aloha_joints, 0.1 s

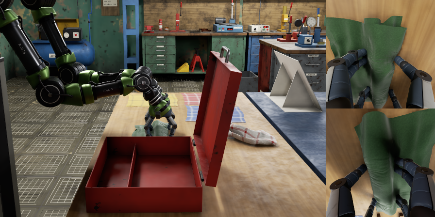R joints -16 18 80 -12 -59 -161, 634 -79 18, 1 0 -100, -100 0 -1, 61, tips 0 -40 146, 12 39 146, -12 38 146. L joints -20 18 80 -15 -60 -157, 627 52 18, 2 0 -100, 100 0 2, 62, tips 0 41 145, 12 -39 146, -12 -39 146. Torso joints 681. Base. Camera 671 -1552 545, -2 96 -27, 100 2 0
[-0.345, 0.322, 1.394, -0.257, -1.040, -2.746, 0.49, 0.000, 0.041, 0.145, 0.012, -0.039, 0.146, -0.012, -0.039, 0.146, -0.288, 0.319, 1.398, -0.217, -1.033, -2.810, 0.49, 0.000, -0.040, 0.146, 0.012, 0.039, 0.146, -0.012, 0.038, 0.146, 0.681, 0.000, 0.000, 0.000]

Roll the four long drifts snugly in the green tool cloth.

[-0.356, 0.279, 1.444, -0.296, -0.988, -2.720, 0.78, 0.000, 0.053, 0.145, 0.012, -0.063, 0.145, -0.012, -0.063, 0.145, -0.298, 0.274, 1.448, -0.250, -0.976, -2.786, 0.77, 0.000, -0.053, 0.146, 0.012, 0.063, 0.145, -0.012, 0.063, 0.145, 0.680, 0.000, 0.000, 0.000]
